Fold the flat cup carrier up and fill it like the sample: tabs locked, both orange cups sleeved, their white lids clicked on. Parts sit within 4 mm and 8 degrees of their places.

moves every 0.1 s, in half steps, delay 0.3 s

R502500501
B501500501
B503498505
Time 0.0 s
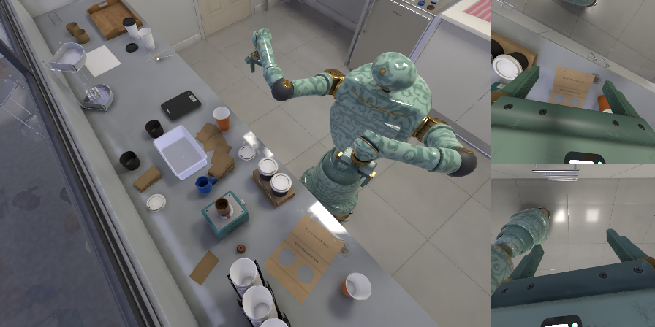C561 R511736517499600500424499565110e530697449 L589723358500600500575500434110e660680347

R500498500 B506496511
L500500500 B510495517
B513493522
B516492526
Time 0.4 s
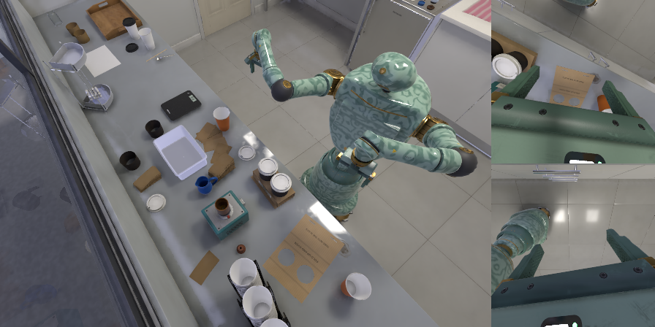C561 R510736515499600500423499564110e530697448 L589723357500600500576500435110e659680346

B519490530
B522489535
B523488538
B525488541
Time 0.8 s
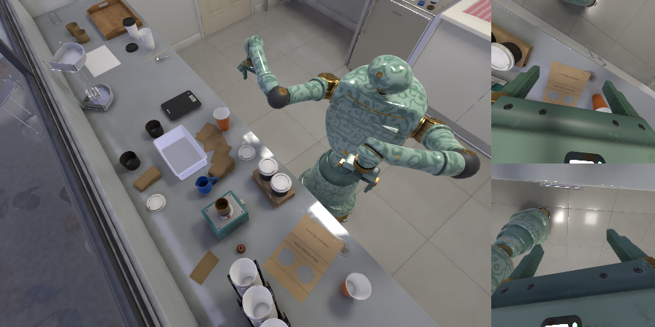C561 R498736500499600500418499558110e524697434 L590723350500600500581500441110e661680344

B526487543
B527486545
B528486545
B528486546
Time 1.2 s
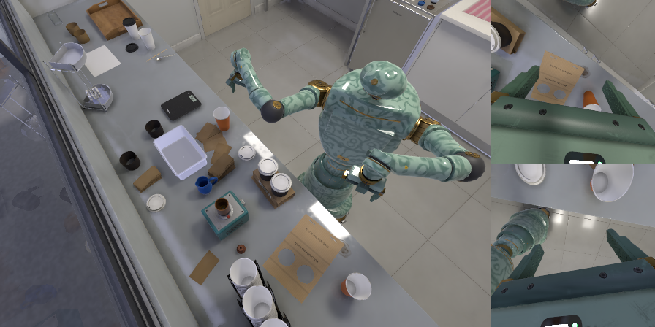C561 R483736476499600500412499548110e517697414 L593723338500600500588500452110e664680342

B528487545
B527487544
B526487542
L501498502 B524487540
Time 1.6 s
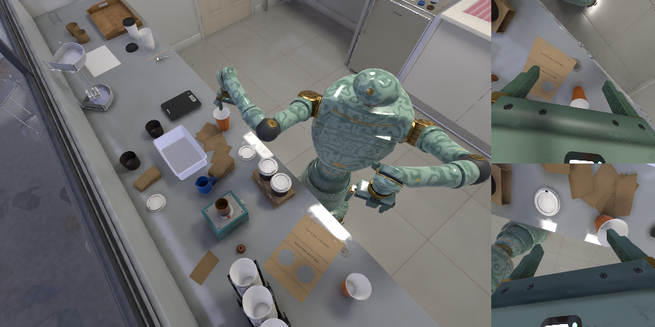C561 R471737451499600500407500537110e513697397 L597723327500600500593500462110e667680340

B523489537
B520490534
B518491529
B515492525
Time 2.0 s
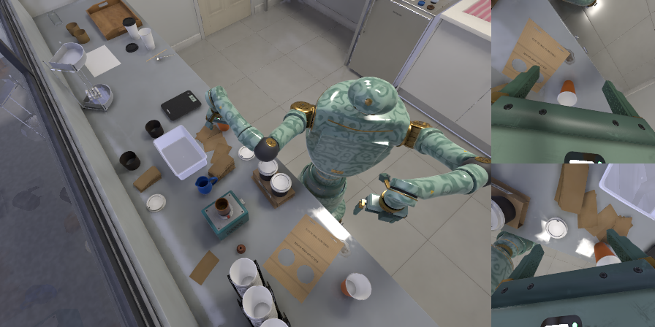C561 R462737421499600500403500524110e510697370 L603723316500600500597500475110e671680337

B512494520
B508495515
B505497509
hold
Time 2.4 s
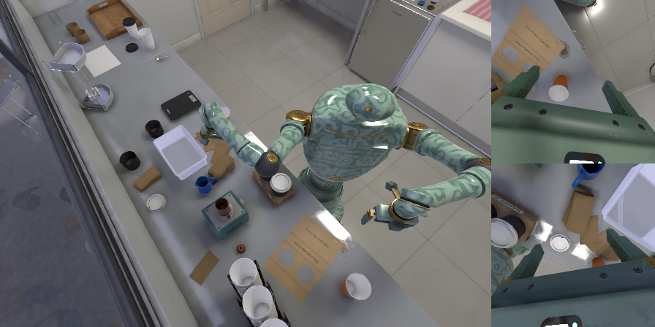C561 R458737404499600500401500516110e511697356 L608723309500600500599500483110e674680336

hold
hold
R486482521507504510460 L484514512507496510460
R469460542514506520500 L462532523515490522500
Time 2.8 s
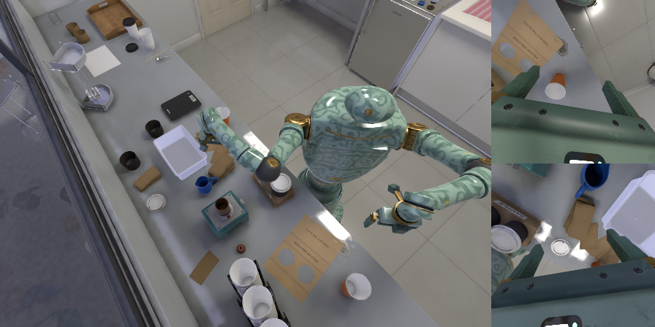C561 R458736400499600500401499515110e511697353 L609723308500600500599500485110e674680336

R460438562522510531500 L441544534524484535500
R454420579527514540500 L427548541528480544500
R454404588530518543500 L418546538532476551500
R459392589533518544500 L416540528532472556500
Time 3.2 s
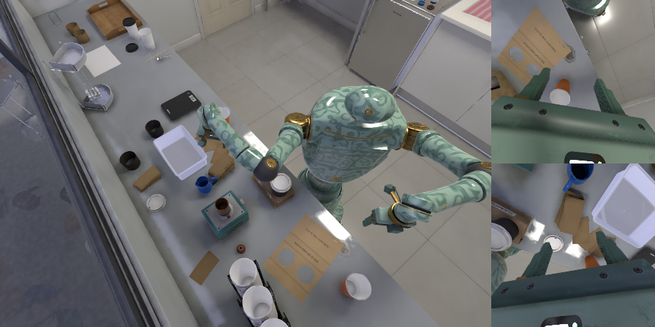C561 R453729408486599509403485518070e508699354 L601729313485598510598515492070e676686333

R470386584536518545500 L421528512527468558500
R479380580536520545500 L431518496522466558500
R489374577536520545500 L446508476517464556500
R499370570536520545500 L458500461511462555500
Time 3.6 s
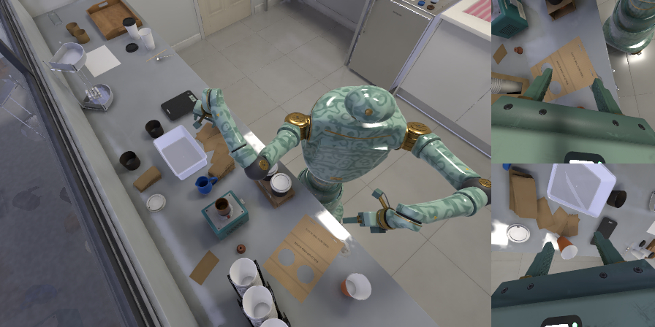C561 R444707426460585534416451523070e499703359 L584737319447581523584550518070e682703327

R509366563536520545500 L476494443505460555500
R518364554535520543500 L495490427498458555500
R529362546535520543500 L519488412490458552500
R537360538535520543500 L540486404482456549500
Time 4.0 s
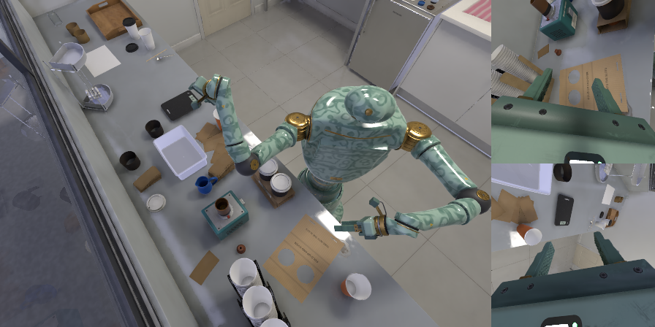C561 R444680441444557560440422518070e490705366 L574737311415551510550575543070e690719327

R545362527535518543500 L564486404476456546500
R554364518535518543500 L580484409469458540500e557528534
R564368508535518543500 L579486425470466529500e549490527
R570372501534516541500 L574490443473472518500e539472521
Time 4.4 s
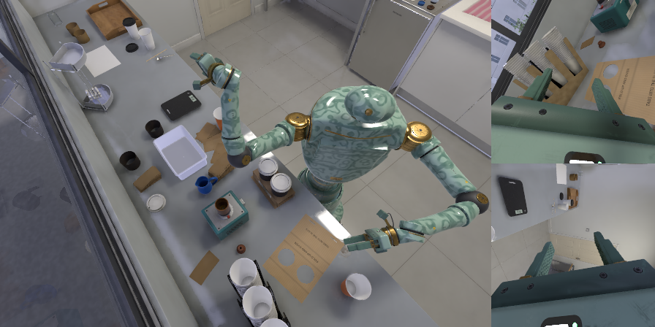C561 R451650449442522578468405503070e483704375 L582734291404516478506591542070e701731332

R574376492532514542500 L581492447471474514500e539492525
R582380486531516540500 L591496450464472513500
R590386475533516539500 L598498465458476510500
R594392464535514539500 L604496480453478505500
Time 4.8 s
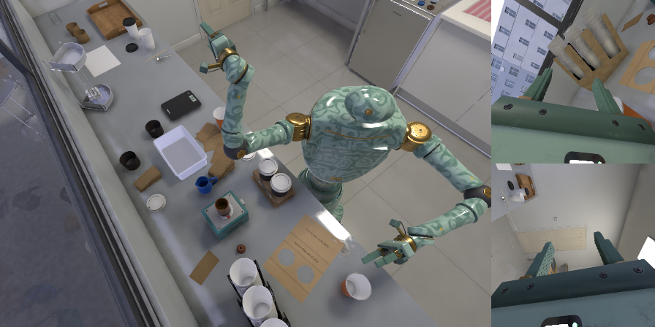C561 R464627449449491586493401485070e481701380 L596732279409496458485596524070e708730337

R596398455535514539500 L607498500448484503500
R597406448536514536500 L608504520445488501500
R598414436537514535500 L599512542445494496500
R597420425537516535500 L583516555449500492500
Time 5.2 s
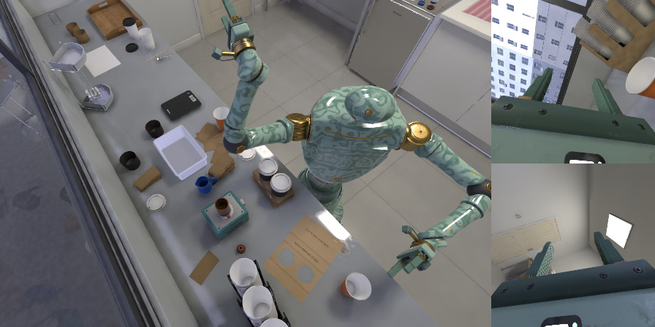C561 R485601442468455583520411459070e482694383 L620732273419472449477596484070e720735347

R596430414538516532500e502486508 L554516551460506491500
R593440405540516531500 L527512540473508491500
R590452397539516530500 L509506522486504494500
R587460392539516530500 L502502508495502498500
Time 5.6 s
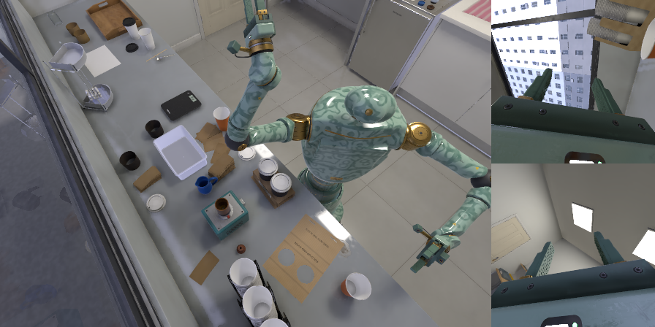C561 R506584426491429570533431435070e483690384 L638735283418458460481585450070e728736357

R586470386540518527500
R582480381540518527500
R578490379539520525500e503496501
R575500376539520525500e502494504
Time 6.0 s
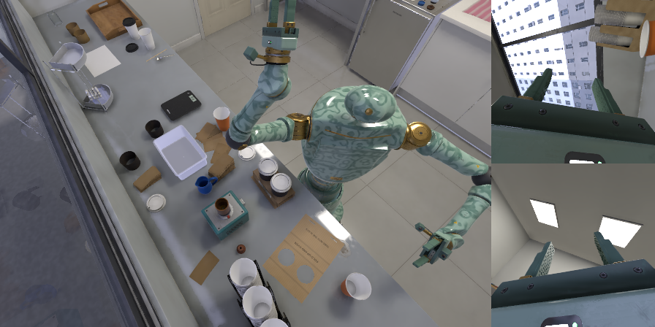C561 R522576406512414551536456418070e484688383 L639736286416458465482582445070e729735358

R569510374537522524500 L500498500
R562516382534522523500
R540514427521514516500
R514504475
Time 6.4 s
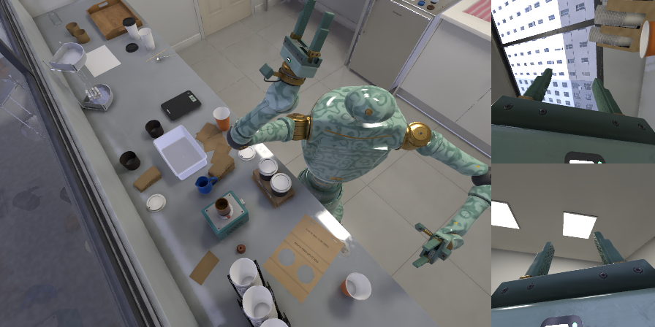C561 R540575376535408519526490404070e486687382 L639735286416458465482582445070e729736358

hold
hold
R501500502
hold
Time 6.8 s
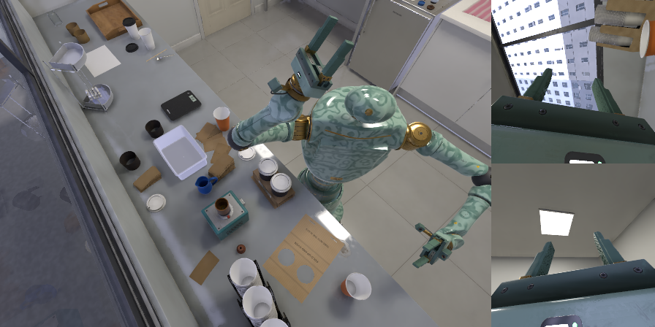C561 R545577366542410508520501402070e486687381 L639736286416458465482582445070e729736358

R513508473507508505500
R536522424519518515500
R551538387529524522500e505494497
R554548375531526522500e506496495
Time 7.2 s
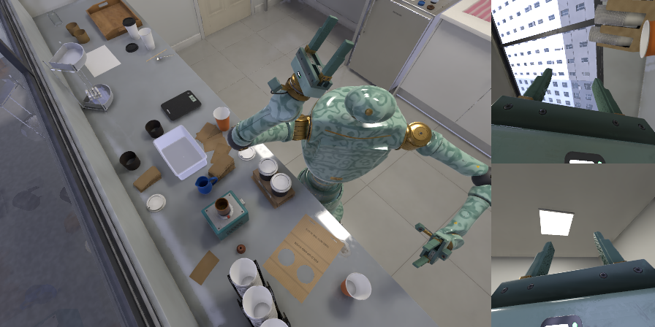C561 R546578365544410505518503402070e486687381 L639735286416458465482582445070e729736358

R548556376530526525500e507498492
R542564378530524525500e508498489
R539572380532524524500e508502485
R536578384534522523500e517518462
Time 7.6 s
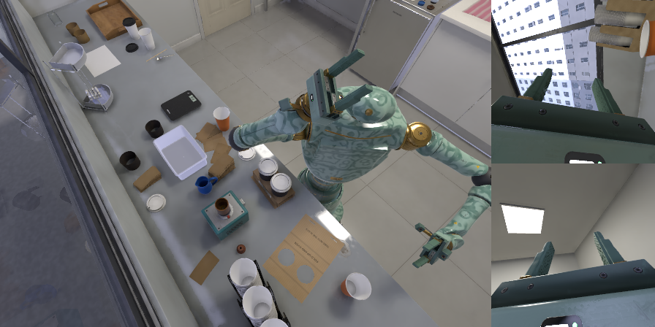C561 R557587339556420478498525403070e488686380 L639736286416458465482582445070e729736358

R533586386534520523500e520534450
R527590388534516523500e517524462
R524596399534514523500e512512479
R523602411534512523500e509506487
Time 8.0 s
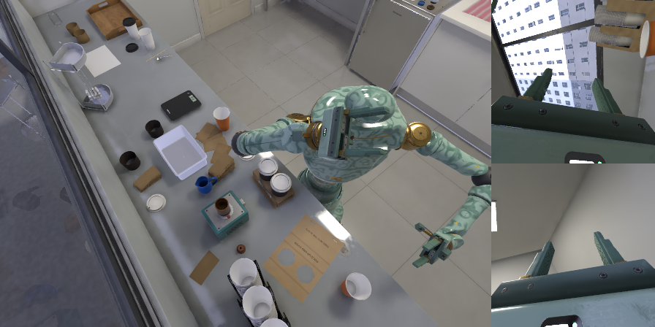C561 R564601317562436455479542412070e490688376 L639736286416458465482582445070e729736358

R518608415536510522500
R515614417538510522500
R510620421538510522500
R507622429538510522500
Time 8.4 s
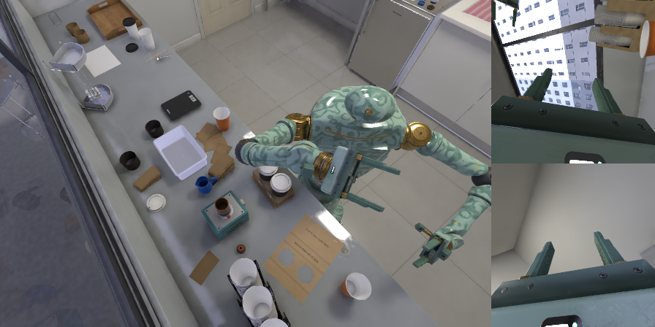C561 R569623296566461436462557427070e493692369 L639736286416458465482582445070e729736358

R504624436539510521500e510504488
R503626443540510518500e511500490
R502630450540508518500e512504488
R498634456542508517500
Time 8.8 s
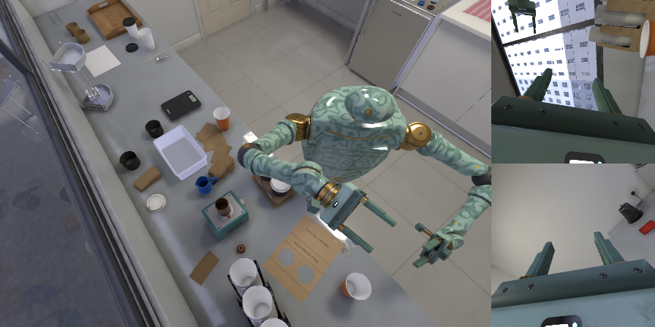C561 R571649279564491424448568448070e495694366 L639735286416458465482582445070e729736358

R496636464544510516500
R493638472544510516500
R488638481544510516500
R486638489546510515500e517504485
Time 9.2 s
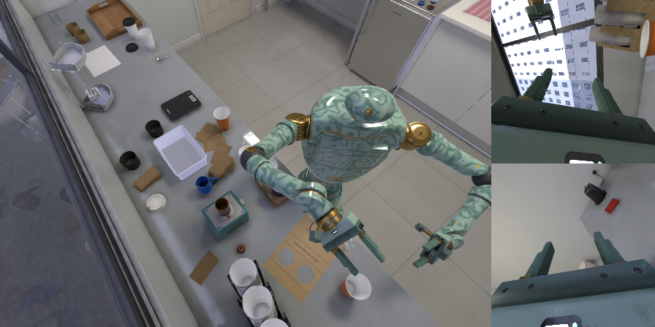C561 R571677268558523422436572473070e497696363 L639736286416458465482582445070e729735358

R481640498546512517500
R477638507546512517500
R472638516548514516500
R467636523548516516500
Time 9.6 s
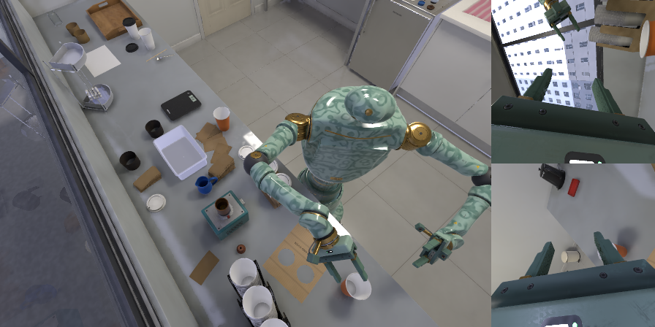C561 R568707264548554431427568502070e500698360 L639736286416458465482582445070e729736358

R461630530546516517500
R454628538547518519500
R449622545548518521500e517512485
R443620553549520523500
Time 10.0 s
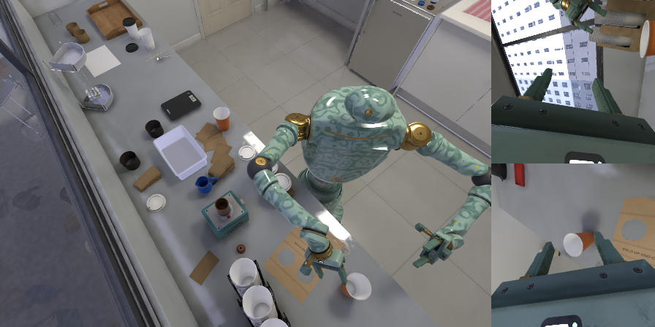C561 R561737268533580450421553532070e503702356 L639736286416458465482582445070e729736358

R442606553545518522500
R445592552539516521500
R453578545531514518500
R463564538523512515500
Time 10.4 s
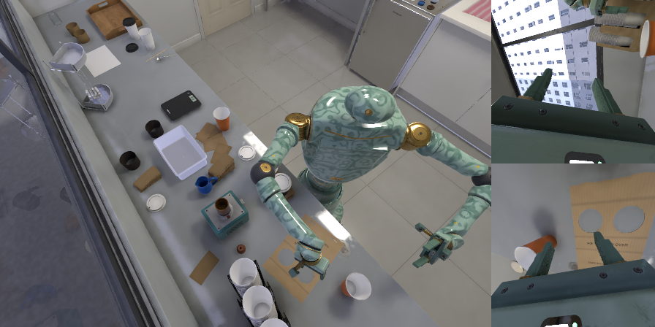C561 R548766279512598481422521560070e507707353 L639736286416458465482582445070e729736358

R475544526516508510500
R488520512
hold
hold
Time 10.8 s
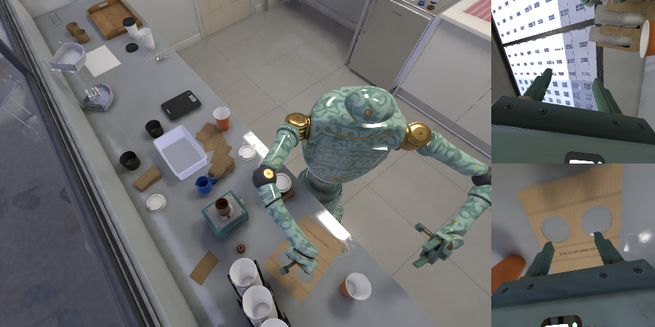C561 R540780287500600499427501568070e508711351 L639736286416458465482582445070e729736358

hold
hold
hold
R502498499
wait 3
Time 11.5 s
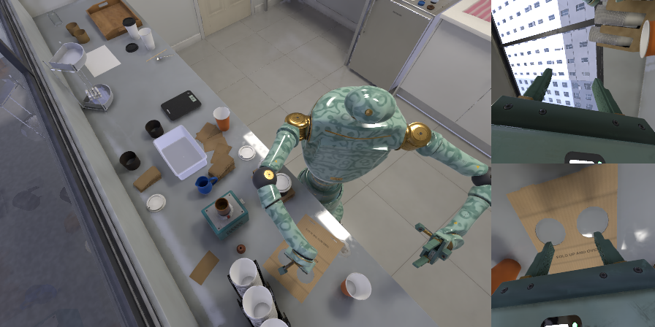C561 R540781287500600500427500569070e508712351 L639736286416458465482582445070e729736358

R503518501500500500496
R504540500
R504556500
R504562498500498500500
R502558499
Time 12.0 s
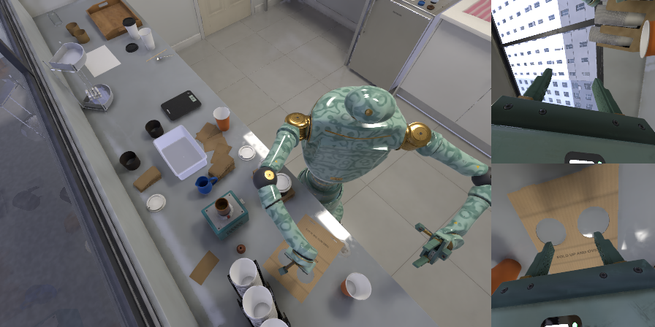C561 R540784287500600500427500568066e509714350 L639735286416458465482582445070e729736358

R503548501
R501534502
R501524502e505508497
R500512500
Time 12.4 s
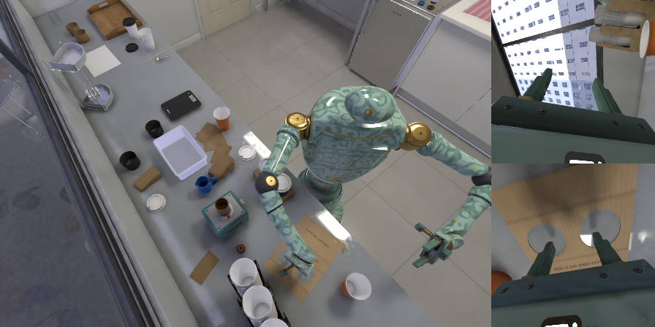C561 R541796286500600500426500568066e510721349 L639736286416458465482582445070e729736358

hold
hold
hold
R500508500500500500460
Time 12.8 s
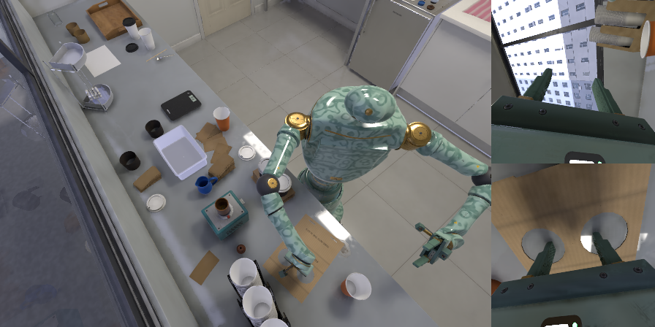C561 R541800286500600500426500568066e511722348 L639735286416458465482582445070e729736358

R500508500500500500460
R500508500502500499461
hold
hold
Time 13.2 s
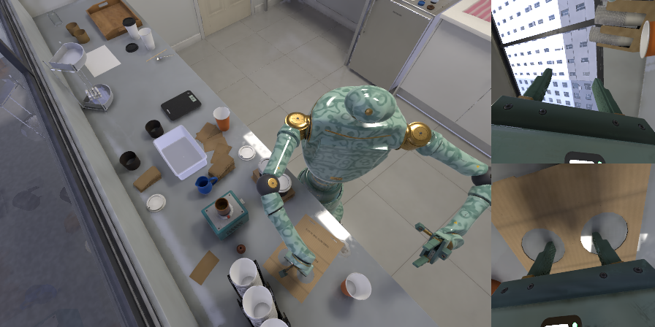C561 R541800286499600500426500568049e511722348 L639735286416458465482582445070e729736358

hold
R498504501500500500493 L496498497
R498484501500500500504 L485490492
R503458501 L471482487
R520428504494492501500 L459474485
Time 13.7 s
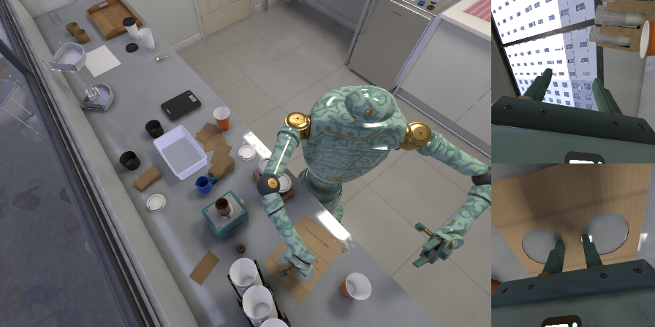C561 R541800286500600500426500568031e511722348 L639735286416458465482582445070e729736358

R540414505488484504500 L452470484
R559408506482474509500 L458474483
R572408506479468511500 L469484486
R581408507474462515500 L484490495
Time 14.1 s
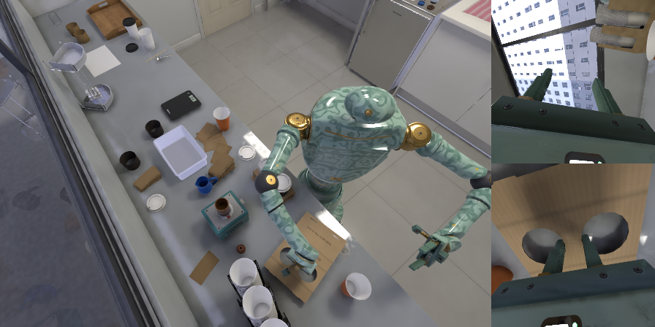C561 R544789287499600496424501565031e510717349 L632731283416458465482582445070e726736355

R583408506473460518500
R584410507472460520500e544434503
R584412507473460522500
R587410508474462524500
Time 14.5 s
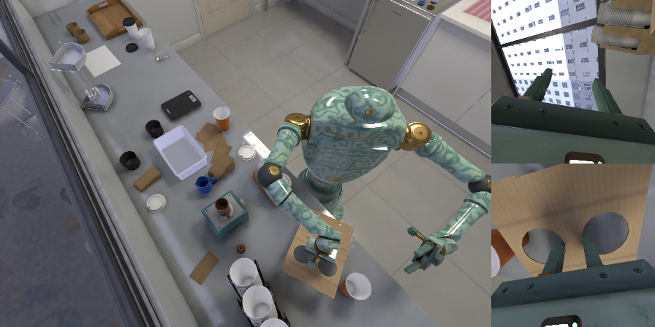C561 R559770288492597478410503543031e512704350 L627728280416458465482582445070e722736350

R585412509477464525500
R580418509480470523500
R573426508485478519500
R557444507491486513500
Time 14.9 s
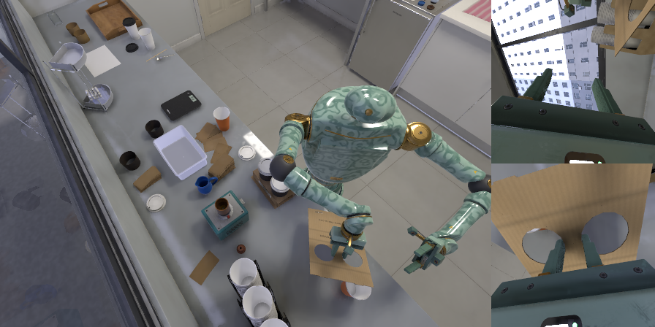C561 R580748289485588455401490513031e527688351 L627728280416458465482582445070e722736350

R541462506495490507500
R520480504497496504500
R505492502498498501500
hold
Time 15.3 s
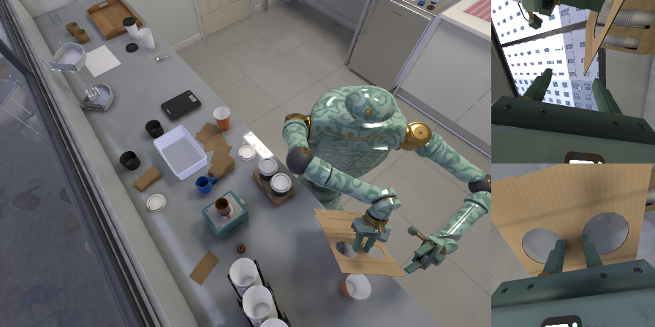C561 R593736291482582446402480502031e538681353 L627728280416458465482582445070e722736350

hold
hold
hold
hold
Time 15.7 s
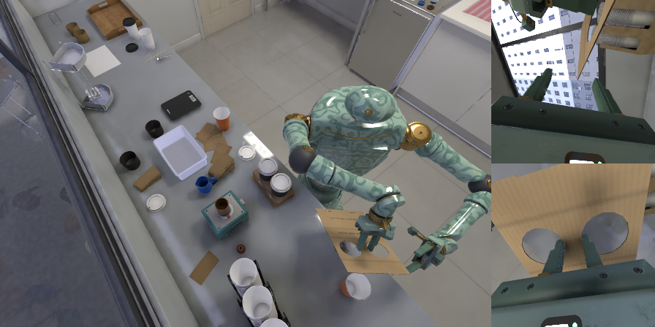C561 R594735291482581445402479501031e539681353 L627728280416458465482582445070e722736350

hold
L501498502
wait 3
L480500492500500500492
L462498481498502501470
L453494477
L454490478500502500500
L458488483
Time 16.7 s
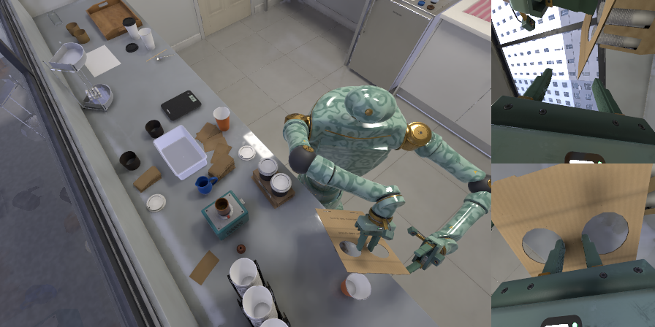C561 R594735291482581445402479501031e539681353 L624728279416458465481582445049e720737347

L466488486
L480490492
R500500500
L501498502
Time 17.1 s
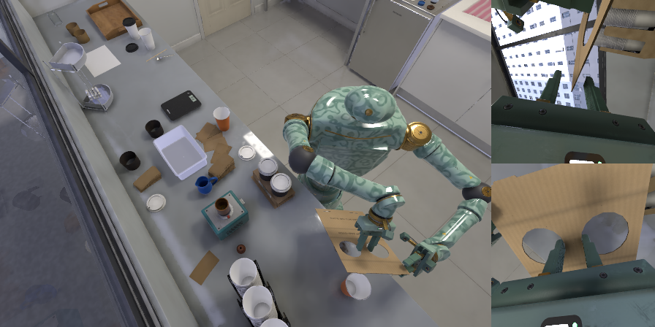C561 R593735291482582445402479501031e539681353 L616727275416457467480581445040e714738342

L501498502500500500482
hold
hold
hold
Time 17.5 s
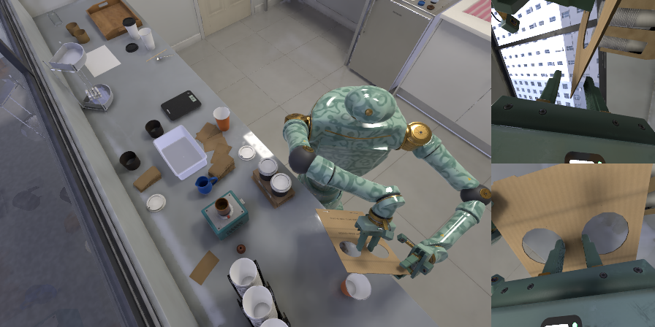C561 R594735291482582445402479501031e539681353 L613726274416457467481581445040e712738341

L501500502498500501478
hold
L501500502500500500500
hold
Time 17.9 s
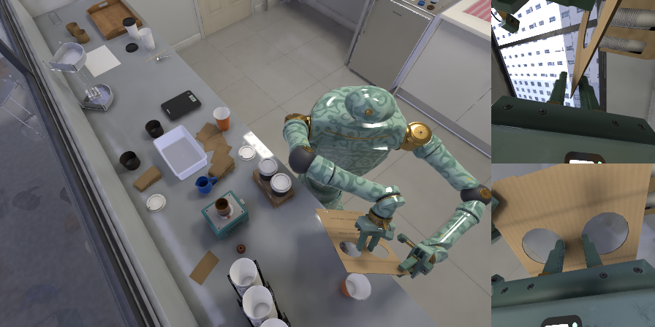C561 R593735291482582445402479501031e539681353 L613726274416457467481581445007e712738341

L499498503
hold
hold
R498498501500500500519
hold
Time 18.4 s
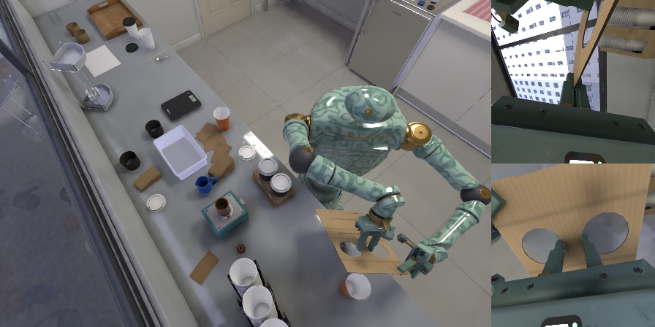C561 R593735291482582445402479501031e539681353 L613726274416457466481581445001e712738341

hold
R501500502
R501488511500500496500
R500466527498496492500 L500496500
R484448544496492479500 L499490494503504505500
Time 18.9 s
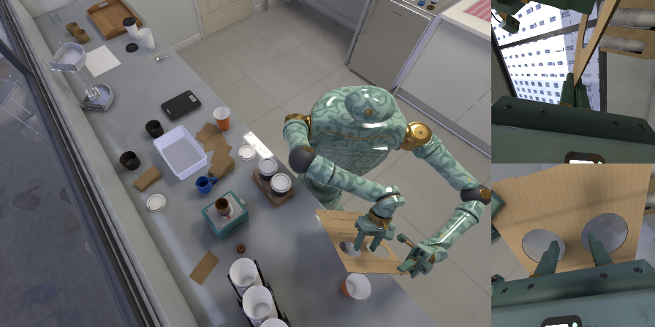C561 R593735291482581445402479501050e539681353 L613726274416457467481581445001e712738341

R457438557496486464500 L496480488504508512500e484488486
R436432561496482451516 L492474479505512515500
R433430558495478445500 L489468474506512517500
R441426556496478442500 L491466473506512521500
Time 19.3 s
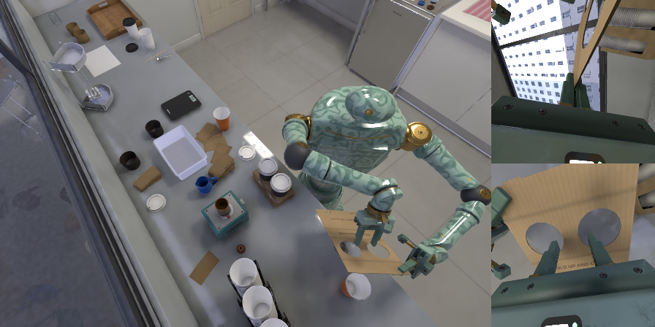C561 R591728297493582443401490497050e524677359 L614724273417455468477581446001e710737339

R448422557497476441500 L494464474507514523500
R452420562500476442500 L492464475506514521500
R451420569503476443500 L488464477508512521500
R459440570503476447500 L488468481508510521500
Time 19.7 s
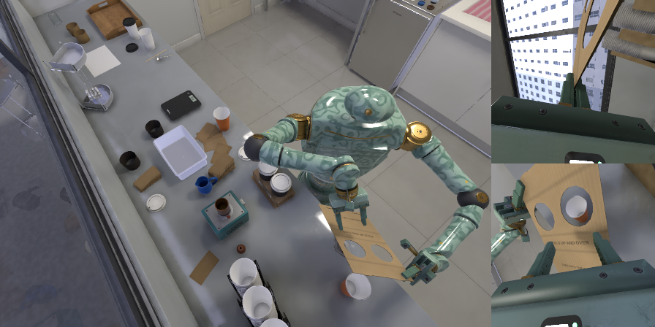C561 R580714308529576442404524484066e498684369 L612719268420447473464580452001e705736335

R470470566502480454500 L492474484507508519500
R484502548503484465500 L494482487504506513500
R496526524503488479500 L496488493
R504530507502494490500 L500494496502500504500
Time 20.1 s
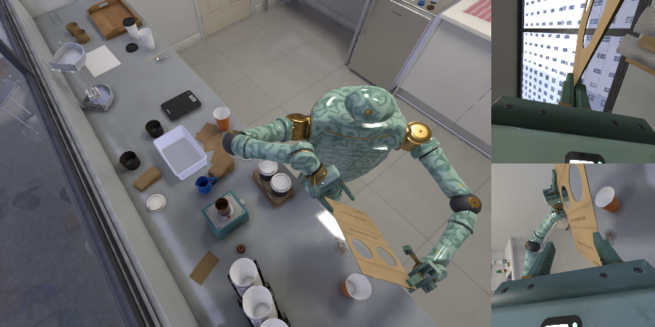C561 R569698324570554452429563468066e476703388 L609711263427435478446575461001e694736330

R504516503
L501498502
hold
hold
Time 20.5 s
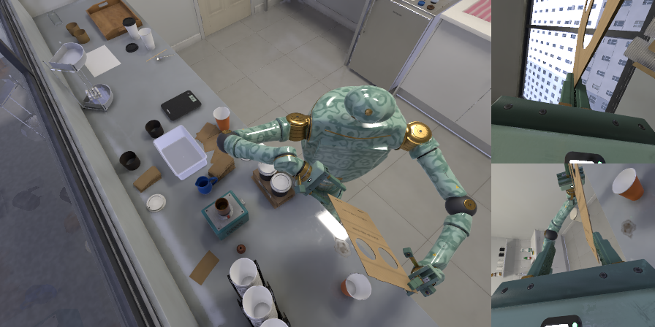C561 R568703328579544458441572464066e473709393 L609709261430432478441573464001e692737329

hold
R499518489499496498496
R498538479497494499474
R506544472496494500500
